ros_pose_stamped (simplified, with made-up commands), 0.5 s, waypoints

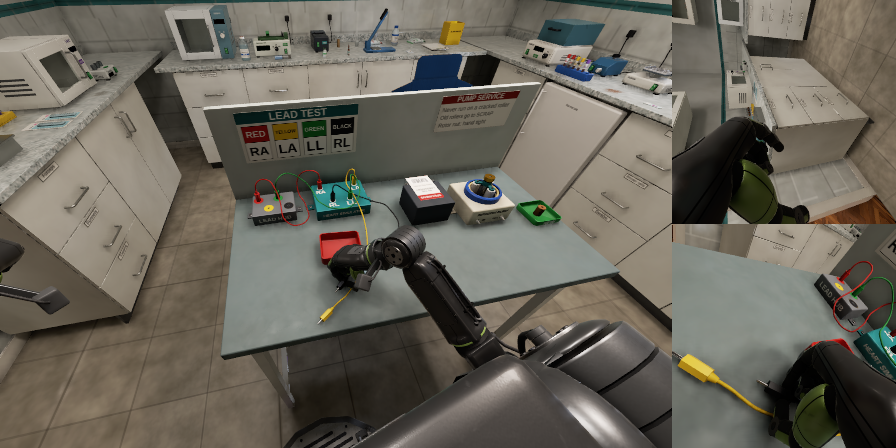R 398 -199 -5, -4 10 -99, 90 44 1, 4, tips 18 32 106, 18 59 108, 7 43 74, -10 40 66, -22 39 59. L 516 375 202, 18 68 -71, -97 25 0, 47, tips 15 -4 123, 15 -89 124, 6 -43 74, -10 -40 66, -22 -39 59. Base. Camera 94 -33 558, 64 -30 -71, -42 -91 0
right_pose: {position: {x: 0.3979, y: -0.1992, z: -0.0048}, orientation: {x: -0.528, y: -0.848, z: -0.032, w: 0.042}}
right_gripper: {position: 0.0038}
right_thumb: {thumb_x: 0.0175, thumb_y: 0.0325, thumb_z: 0.1060}
right_index: {index_x: 0.0182, index_y: 0.0593, index_z: 0.1077}
right_middle: {middle_x: 0.0067, middle_y: 0.0433, middle_z: 0.0736}
right_ring: {ring_x: -0.0102, ring_y: 0.0403, ring_z: 0.0657}
right_little: {little_x: -0.0217, little_y: 0.0395, little_z: 0.0589}
left_pose: {position: {x: 0.5157, y: 0.3749, z: 0.2016}, orientation: {x: -0.565, y: 0.733, z: 0.233, w: 0.300}}
left_gripper: {position: 0.0473}
left_thumb: {thumb_x: 0.0148, thumb_y: -0.0040, thumb_z: 0.1234}
left_index: {index_x: 0.0148, index_y: -0.0891, index_z: 0.1242}
left_middle: {middle_x: 0.0063, middle_y: -0.0434, middle_z: 0.0744}
left_ring: {ring_x: -0.0100, ring_y: -0.0404, ring_z: 0.0657}
left_little: {little_x: -0.0216, little_y: -0.0389, little_z: 0.0591}
base: {forward: 0.0000, left: 0.0000, turn_left: 0.000}

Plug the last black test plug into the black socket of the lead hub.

right_pose: {position: {x: 0.3967, y: -0.1991, z: -0.0098}, orientation: {x: -0.528, y: -0.847, z: -0.031, w: 0.045}}
right_gripper: {position: 0.0000}
right_thumb: {thumb_x: 0.0185, thumb_y: 0.0438, thumb_z: 0.1006}
right_index: {index_x: 0.0202, index_y: 0.0482, index_z: 0.1016}
right_middle: {middle_x: 0.0067, middle_y: 0.0434, middle_z: 0.0683}
right_ring: {ring_x: -0.0101, ring_y: 0.0403, ring_z: 0.0607}
right_little: {little_x: -0.0206, little_y: 0.0405, little_z: 0.0555}
left_pose: {position: {x: 0.5158, y: 0.3747, z: 0.2017}, orientation: {x: -0.565, y: 0.733, z: 0.234, w: 0.300}}
left_gripper: {position: 0.0472}
left_thumb: {thumb_x: 0.0149, thumb_y: -0.0039, thumb_z: 0.1234}
left_index: {index_x: 0.0149, index_y: -0.0892, index_z: 0.1240}
left_middle: {middle_x: 0.0063, middle_y: -0.0434, middle_z: 0.0745}
left_ring: {ring_x: -0.0101, ring_y: -0.0404, ring_z: 0.0656}
left_little: {little_x: -0.0213, little_y: -0.0389, little_z: 0.0591}
base: {forward: 0.0000, left: -0.0002, turn_left: 0.000}
